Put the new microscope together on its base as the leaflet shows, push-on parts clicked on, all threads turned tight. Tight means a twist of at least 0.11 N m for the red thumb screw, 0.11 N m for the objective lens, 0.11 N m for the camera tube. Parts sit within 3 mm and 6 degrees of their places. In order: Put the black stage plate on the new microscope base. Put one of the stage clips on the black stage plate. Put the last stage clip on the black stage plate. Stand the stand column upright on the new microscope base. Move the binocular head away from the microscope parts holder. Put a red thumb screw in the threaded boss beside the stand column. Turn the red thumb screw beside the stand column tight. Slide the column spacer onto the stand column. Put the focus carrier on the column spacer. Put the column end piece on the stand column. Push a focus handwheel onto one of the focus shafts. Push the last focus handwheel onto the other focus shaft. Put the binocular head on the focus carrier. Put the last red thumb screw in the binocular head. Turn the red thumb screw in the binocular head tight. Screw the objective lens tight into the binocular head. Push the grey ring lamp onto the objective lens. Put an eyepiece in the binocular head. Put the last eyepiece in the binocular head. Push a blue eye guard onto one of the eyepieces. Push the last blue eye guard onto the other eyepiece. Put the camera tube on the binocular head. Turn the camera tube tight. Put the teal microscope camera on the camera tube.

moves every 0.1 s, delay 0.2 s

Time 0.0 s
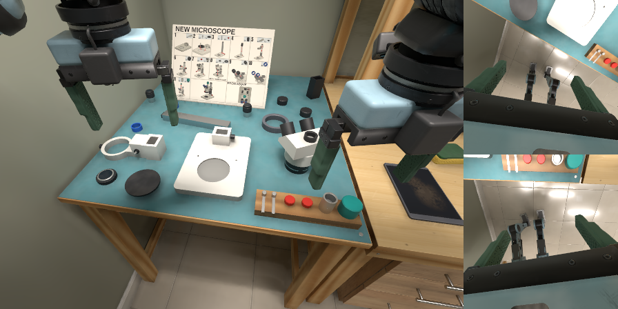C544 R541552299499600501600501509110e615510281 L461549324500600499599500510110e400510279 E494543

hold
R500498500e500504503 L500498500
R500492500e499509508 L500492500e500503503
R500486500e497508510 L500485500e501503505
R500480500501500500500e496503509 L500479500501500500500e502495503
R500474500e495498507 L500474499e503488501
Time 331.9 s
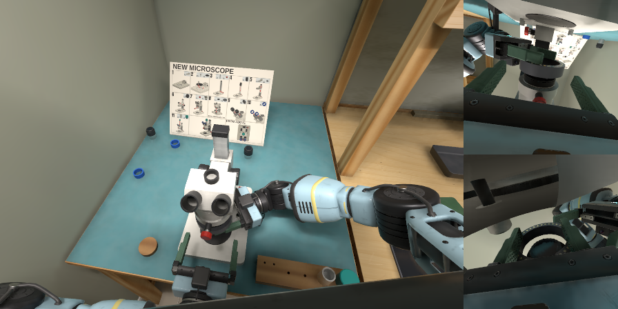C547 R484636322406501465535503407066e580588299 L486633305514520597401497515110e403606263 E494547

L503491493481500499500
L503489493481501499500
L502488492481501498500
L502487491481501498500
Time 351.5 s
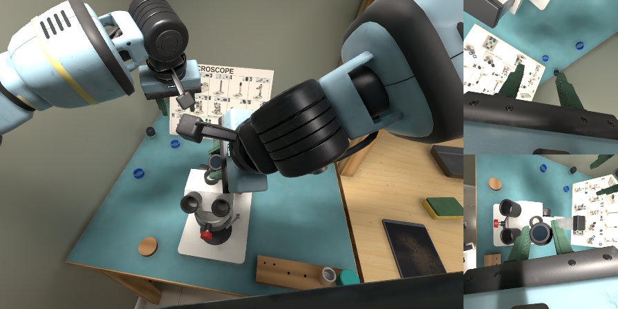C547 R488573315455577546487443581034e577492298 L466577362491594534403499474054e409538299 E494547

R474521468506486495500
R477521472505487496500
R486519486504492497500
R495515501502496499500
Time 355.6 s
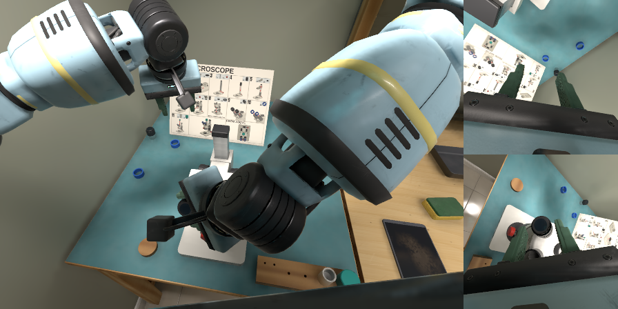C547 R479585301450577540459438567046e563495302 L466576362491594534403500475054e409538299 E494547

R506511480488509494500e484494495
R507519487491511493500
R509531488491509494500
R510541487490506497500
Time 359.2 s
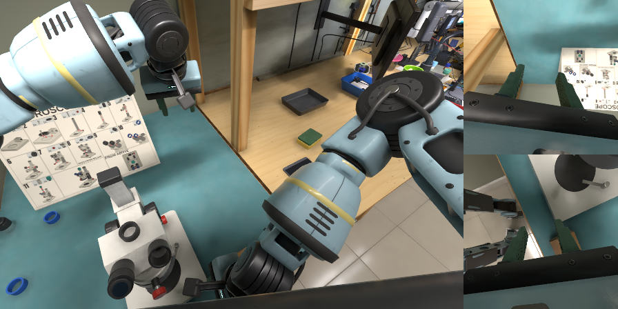C547 R487636275458591500469485594046e560544317 L466577363490594534403499474054e409538298 E494547

B501503489
hold
hold
hold
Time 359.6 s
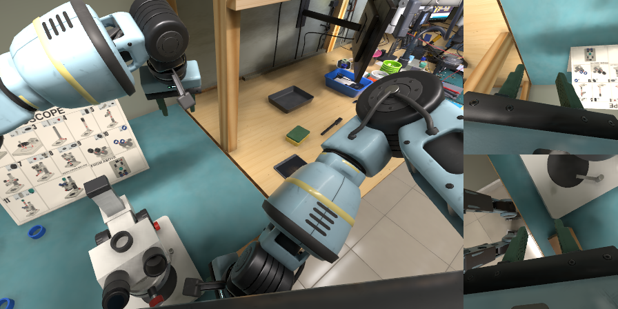C547 R487636275458591500469485594046e560544316 L466577363491594534403499474054e410538300 E494547

hold
hold
E512500
E538500
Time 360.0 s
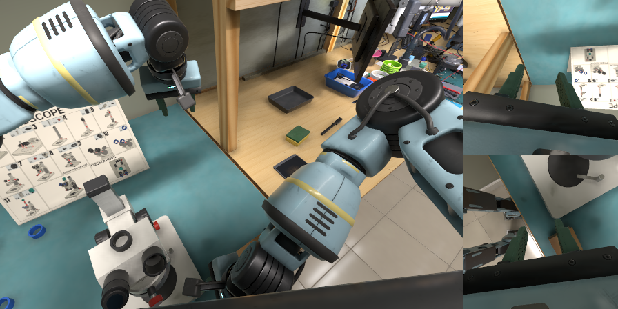C547 R487635275458591500469485594046e560544316 L466577363491594534403500474054e410539300 E494547

E572500
E601500
E613500
E605500
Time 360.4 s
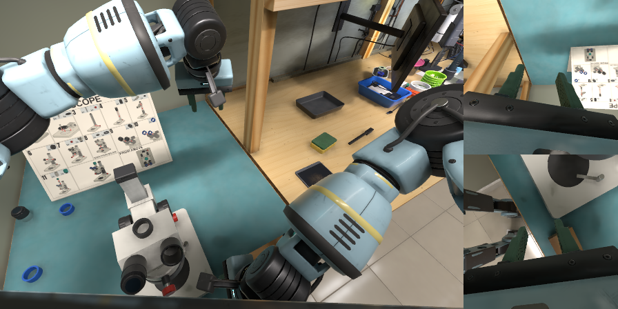C547 R501635277460591513499485599046e583544293 L507577367501594535400499505054e434539324 E512547

E578500
hold
hold
hold
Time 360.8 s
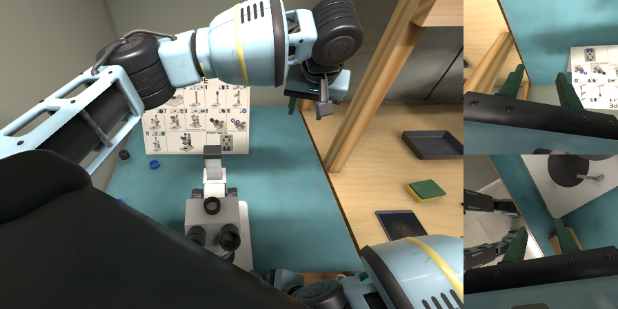C547 R514635274467591525530485594046e597544264 L548577357512594533407499536054e466539339 E530547

hold
hold
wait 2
L497488499499497500497
L494475498499494501500
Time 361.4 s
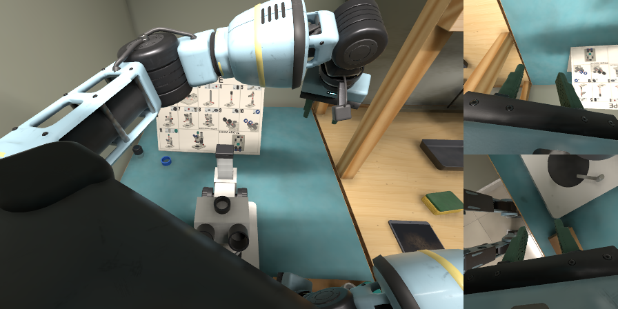C547 R515635274467591525532485594046e598544262 L551577356513594533408499538054e468539340 E531547

L492461498498491501500
L489454498497489502500
L485450498497486503500e502460492
L482450498496484503500e498449489
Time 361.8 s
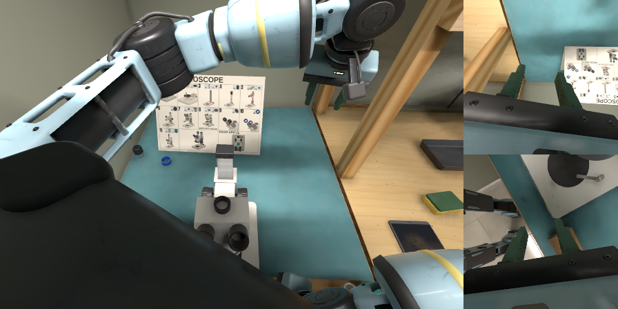C547 R515635274467591526532485594046e598544262 L548562355507595531403499526051e469531338 E531547

L478454500496483504500e495448486
L475461501496483505500e493455485
L474469503497484505500e493465487
L473478505498484505500e490473489
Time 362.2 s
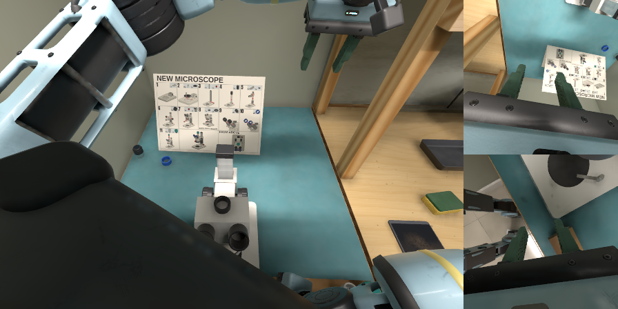C547 R515636274467591525532485594046e598544262 L538542355494596526400494501051e468509333 E531547

L470485506498484505500e488476491
L467491507497483506500e487481493
L465498509497483507500e486485495
Re499498499 L463505511498483507500e484487496
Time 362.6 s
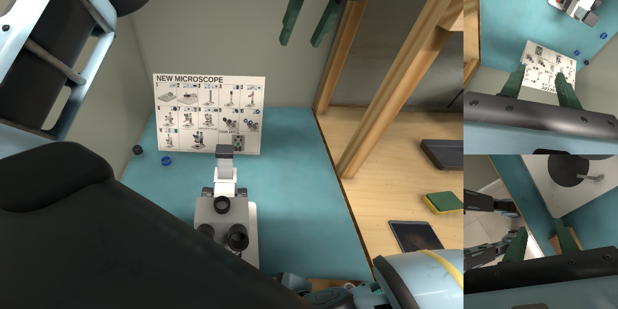C547 R515636274467591525532485594046e598544262 L525535358481596520404485477051e463499329 E531547

L462513512499483507500e482494500
L461520514500483507500e481502505
L460524516501483506500e477508509
L460529517502483505500e477511511
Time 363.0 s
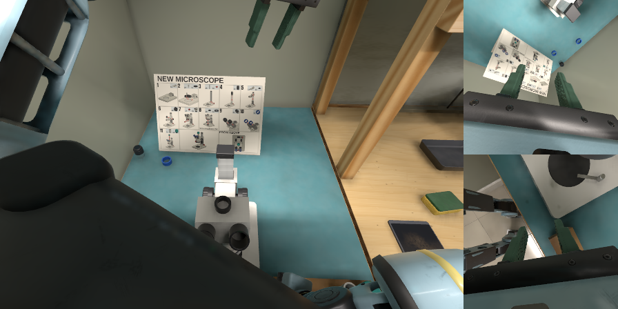C547 R515636273467591525532486594046e598544262 L509540363467594511415475454051e455496329 E531547

L463535518503485505500e479514511
L466540519503487505500e482516511
L469540519504488504500e482516509
L471540518505488503500e483516508
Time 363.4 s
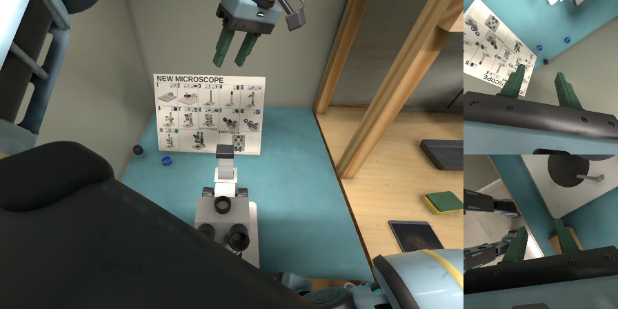C547 R515636274467591525532485594046e598544262 L490557372457590506432472433051e446502334 E531547

L472543518504489502500e485523511
L472543518504490502500e486523510
L473543518505491502500
L473543517506491502500
